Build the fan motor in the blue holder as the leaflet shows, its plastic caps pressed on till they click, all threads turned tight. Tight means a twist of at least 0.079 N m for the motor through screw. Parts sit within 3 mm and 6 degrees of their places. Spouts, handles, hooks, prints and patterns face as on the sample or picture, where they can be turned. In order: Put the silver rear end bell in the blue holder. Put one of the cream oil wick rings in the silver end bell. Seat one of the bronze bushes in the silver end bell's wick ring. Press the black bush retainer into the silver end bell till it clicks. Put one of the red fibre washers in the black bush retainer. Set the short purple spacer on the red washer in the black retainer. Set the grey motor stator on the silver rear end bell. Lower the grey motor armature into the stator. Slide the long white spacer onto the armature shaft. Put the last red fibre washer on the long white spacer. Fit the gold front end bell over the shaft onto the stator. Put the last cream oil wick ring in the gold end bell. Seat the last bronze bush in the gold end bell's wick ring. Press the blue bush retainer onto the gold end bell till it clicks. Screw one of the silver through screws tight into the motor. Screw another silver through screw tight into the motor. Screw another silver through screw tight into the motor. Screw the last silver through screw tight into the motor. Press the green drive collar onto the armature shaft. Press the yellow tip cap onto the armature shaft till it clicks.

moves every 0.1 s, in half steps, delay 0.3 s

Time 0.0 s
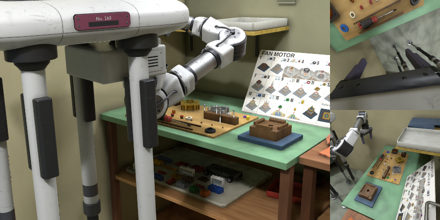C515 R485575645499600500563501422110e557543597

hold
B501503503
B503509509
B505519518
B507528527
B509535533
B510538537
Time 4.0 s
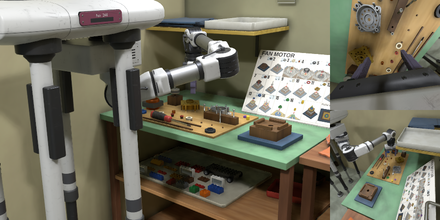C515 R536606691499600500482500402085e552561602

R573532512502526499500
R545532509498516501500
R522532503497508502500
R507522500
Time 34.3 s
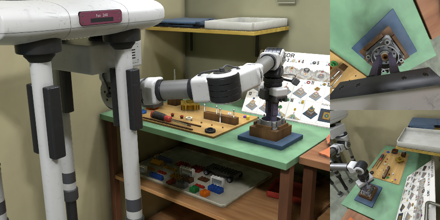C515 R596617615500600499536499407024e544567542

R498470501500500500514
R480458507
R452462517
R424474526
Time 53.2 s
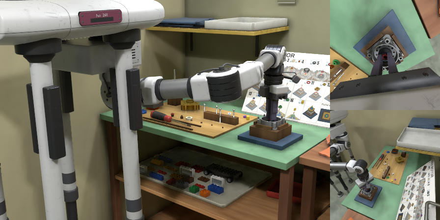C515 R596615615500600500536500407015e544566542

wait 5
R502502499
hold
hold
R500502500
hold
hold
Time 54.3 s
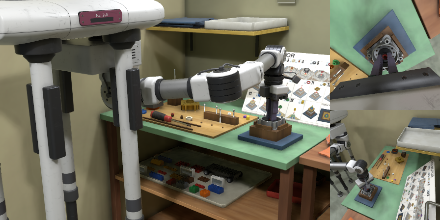C515 R597615615500600500536500407015e544566542

R500502500500500500510
R500502500500500500506
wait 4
R500496500
R498478504
R496462518
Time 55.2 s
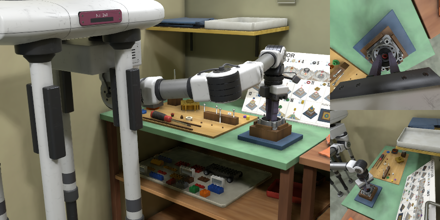C515 R597615615500600500536500407020e544566542

R489464551
R485480585
R482496607
R479506614
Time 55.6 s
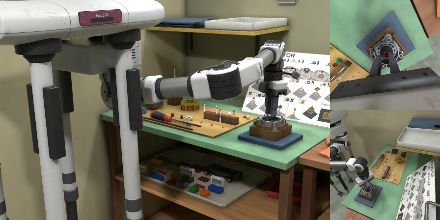C515 R596609619500600500536500407021e545563545

R479518614
R478528613
R480536611
R480538609
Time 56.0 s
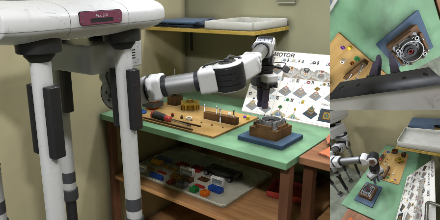C515 R592610641499600500536500407021e551562561

R481538606
R482536597
R485532585
R487528568
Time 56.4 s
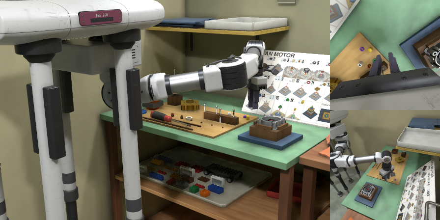C515 R588616660499600500536500407021e554565574

R491526547
R494524528
R499514511
R501504504
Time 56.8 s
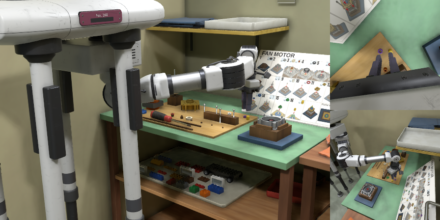C515 R585623676499600500536500407021e555568589

hold
R500500500
hold
R500510500
R501526502
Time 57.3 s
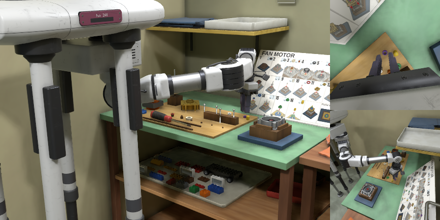C515 R584625678500600500536500407021e555569592

R501532502
R503528500
R500514500
R500506500
hold
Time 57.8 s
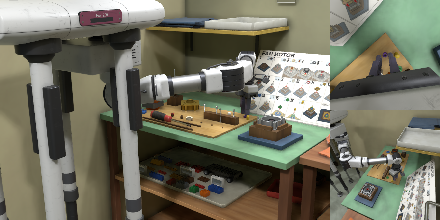C515 R584629679499600500536500407021e555571593

R502500499500500500479
R500500500
hold
hold
hold
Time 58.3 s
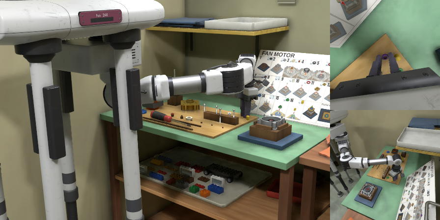C515 R585631679499600500536500407021e555572593

R500488500
R500472500
R502450493
R503434485
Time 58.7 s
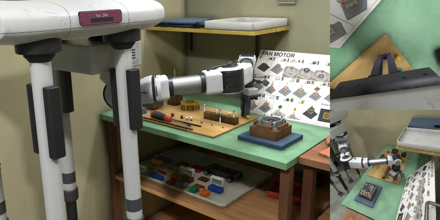C515 R585631679499600500536500407014e555572593

R507436454
R513452422
R518468398
R518468393
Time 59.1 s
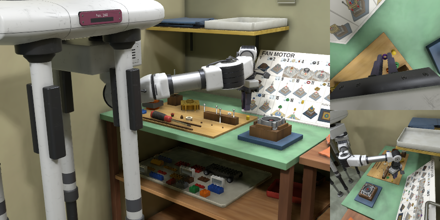C515 R585619675500600500536500407014e555566590

R518468393
R518468393
R518472393
R520478391
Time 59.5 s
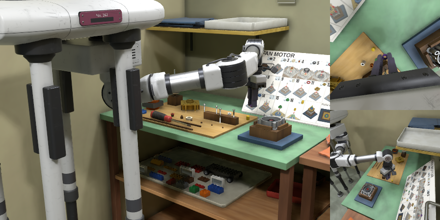C515 R589613657500600500536500407014e554564576

R519484394
R518492398
R514498411
R513500425
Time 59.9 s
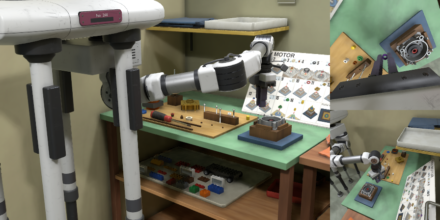C515 R592608635500600500536500407014e550561558

R510506444
R506514462
R504516482
R502510493
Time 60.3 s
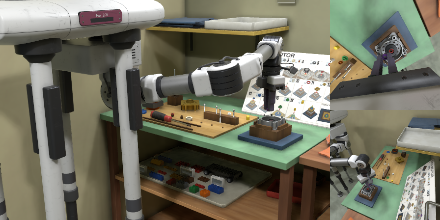C515 R595607618500600500536500407014e545562545

hold
R500500500
hold
R500500500
